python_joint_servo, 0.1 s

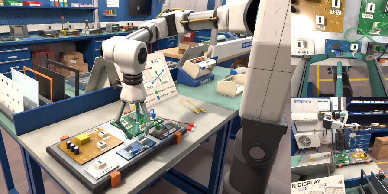R joints 83 27 -100 112 -102 87 39, 370 -34 963, 1 -11 -99, -68 -73 8, 25, tips 0 -18 199, 16 9 199, -17 9 199. Torso joints 482. Base. Camera 58 574 1377, 39 -85 -37, -91 -42 2
arm.servo_j([1.446, 0.476, -1.743, 1.947, -1.779, 1.511, 0.681])
arm.gripper.move(0.025)
arm.move_thumb(0.000, -0.018, 0.199)
arm.move_index(0.016, 0.009, 0.199)
arm.move_middle(-0.017, 0.009, 0.199)
torso.move(0.482)
base.move(0.000, 0.000, 0.000)

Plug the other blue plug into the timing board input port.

arm.servo_j([1.455, 0.580, -1.749, 2.068, -1.860, 1.388, 0.390])
arm.move_thumb(0.000, -0.019, 0.199)
arm.move_index(0.017, 0.009, 0.199)
